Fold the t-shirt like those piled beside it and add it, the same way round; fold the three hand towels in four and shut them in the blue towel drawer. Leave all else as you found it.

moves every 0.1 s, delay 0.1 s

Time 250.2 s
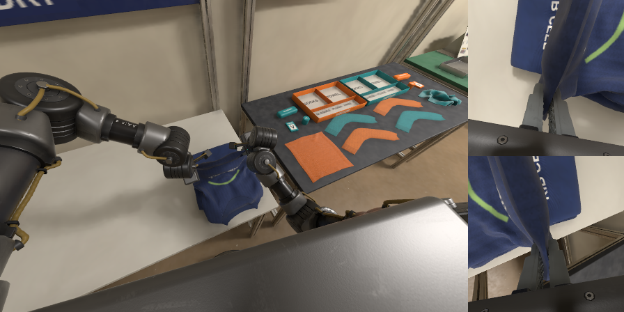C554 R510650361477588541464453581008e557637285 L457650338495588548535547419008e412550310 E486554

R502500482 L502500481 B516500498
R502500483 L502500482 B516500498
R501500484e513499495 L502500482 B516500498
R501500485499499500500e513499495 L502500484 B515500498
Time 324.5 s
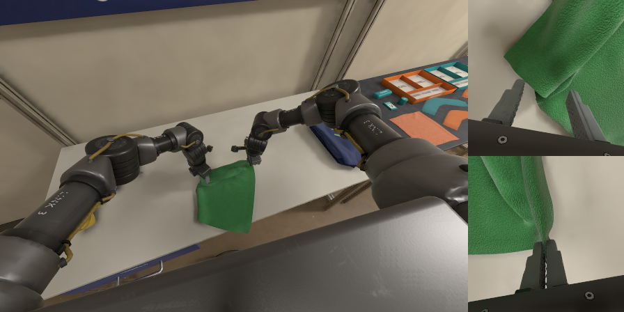C554 R518677369494597525476474594004e570571343 L461682347500600500575500434051e427584306 E486554

L499499506500479500497
L500499506500479500500
L499500506500479500497
L499500506500479500500
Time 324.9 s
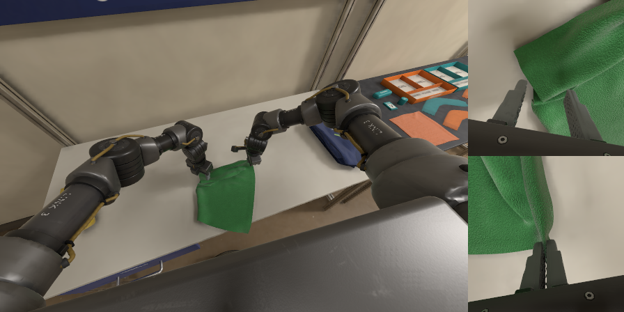C554 R518677369494597525476474594004e570571343 L461682349500600499591499458045e428585306 E486554

L499500506500479500500
L500501505500479500500
L500502505500479500497
L498504506501479501500
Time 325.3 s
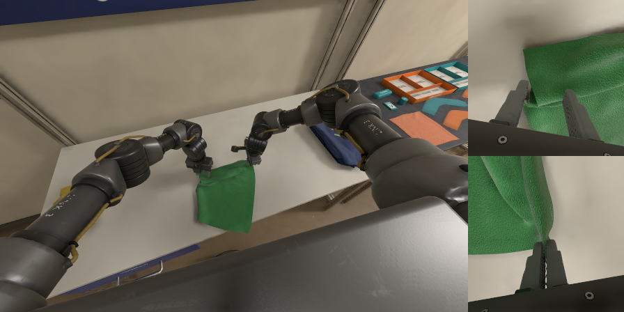C554 R518677369494597525476474594004e570571343 L461682351501600499599499486042e431586305 E486554

L498505506501479501500
L499507505500479500500
L499508505500480500500
L499508504500482500500
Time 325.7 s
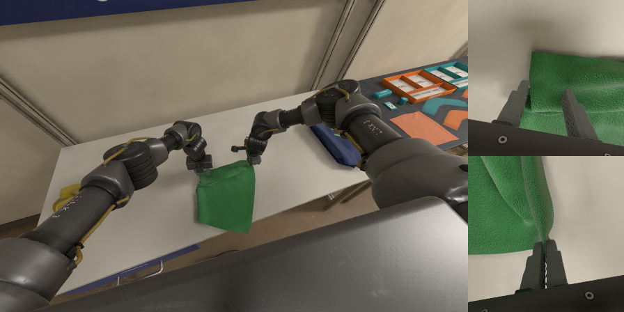C554 R518677369494597525476474594004e570571343 L460684353500600500599500514043e436588305 E486554

L500506504500486500497
L500504503500490500500
L500503502500494500500
hold
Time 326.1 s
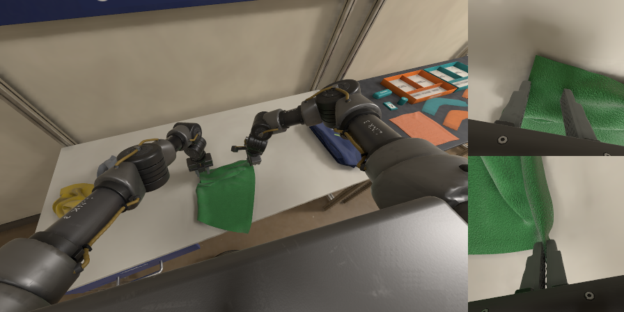C554 R518677369494597525476474594004e570571343 L460687355500600499595500532040e443589304 E486554

L499501500501499500500
hold
L499500500
hold
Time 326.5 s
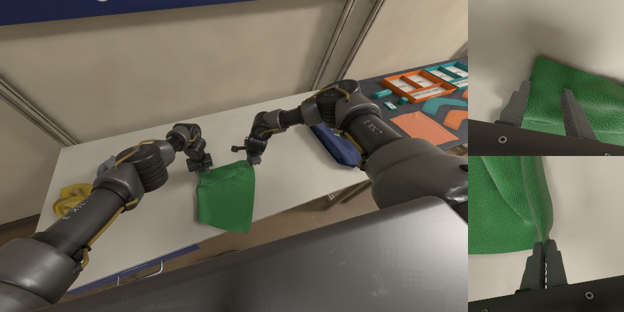C554 R518677369494597525476474594004e570571343 L460687355500600500594500533040e442589304 E486554

hold
hold
hold
hold
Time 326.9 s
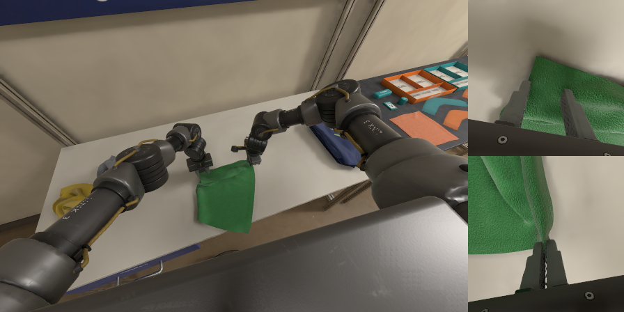C554 R518677369493597525476474594004e570571343 L460687355500600500594500533040e442589304 E486554

hold
hold
hold
L500500500
hold
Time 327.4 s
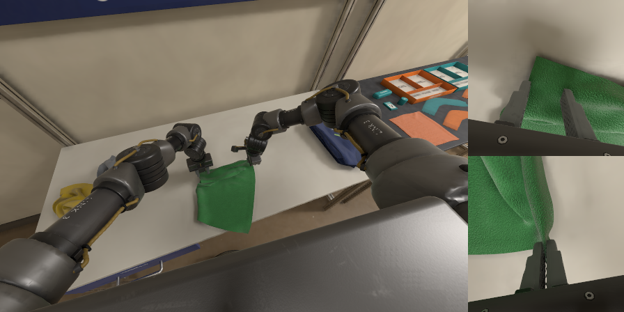C554 R518677369494597525476474594004e570571343 L460687355500600500594500533040e443589304 E486554

hold
hold
R501500497 L500500500 B502500500
R502500494 B505500500
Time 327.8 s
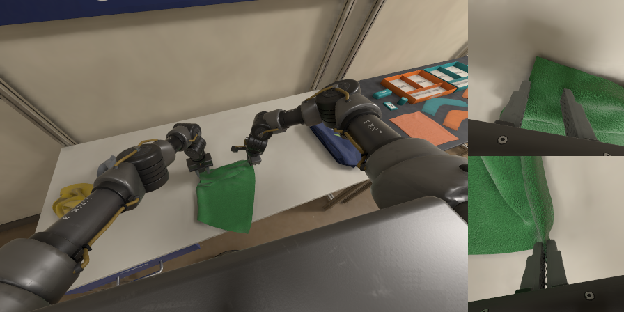C554 R518677369494597525476474594004e570571343 L460687355500600500594500533040e443589304 E486554

R502500491e501496501 B509500500
R502501490e501496501 B511500500
R502500489e504499500 B513500500
R503500488e506501499 B513500501
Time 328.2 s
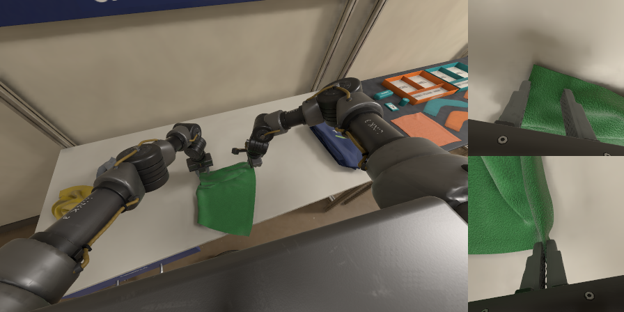C554 R519677366493597525476474594004e571570343 L460687355500600500594500533040e443589303 E486554

R504500488 B512500501
R504500489 B510500500
R502500492 B507500500
R501499495
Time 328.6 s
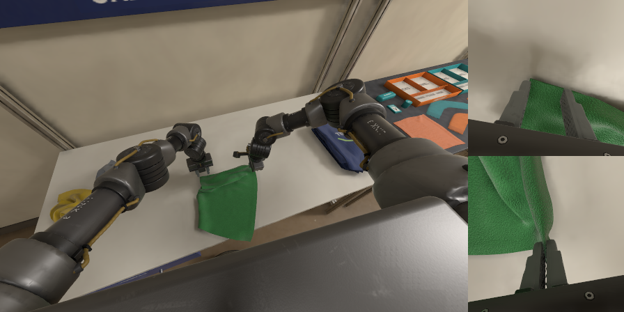C554 R520677361494597525476474594004e573570342 L460687355500600500594500533040e443589303 E486554

hold
hold
hold
hold
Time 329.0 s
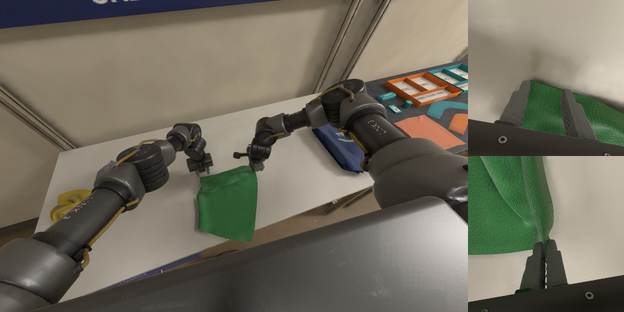C554 R520677361494597525476474594004e573570343 L460687355500600500594500533040e443589304 E486554

hold
L501504499500502500500
L502507497500504500500
L504512495500506500500
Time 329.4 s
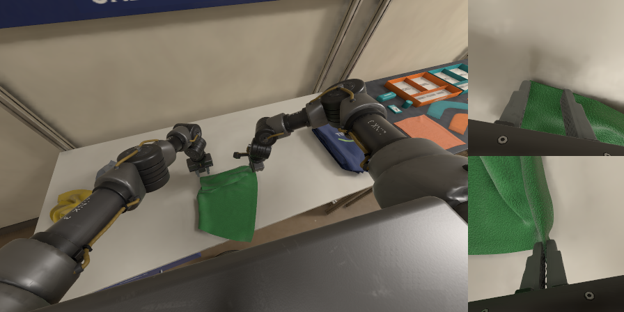C554 R521677361494597525476474594004e573570343 L460688355500600500595500532040e444589304 E486554

L503513495500507500500e528505493
L504512497500507500500e526506492
L503510498500506501500e514506494
L502507497e503504497
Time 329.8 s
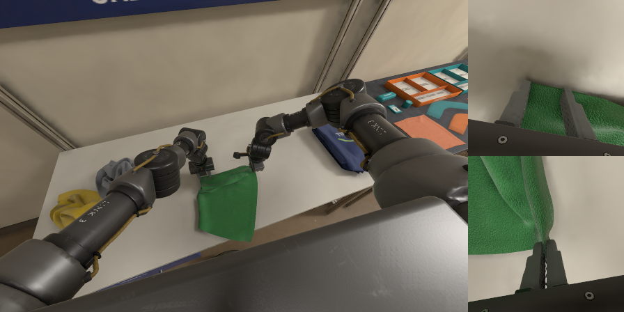C554 R520677361494597525476474594004e573570343 L461692353501600500597499523040e452591302 E486554

Le500502499
hold
hold
hold
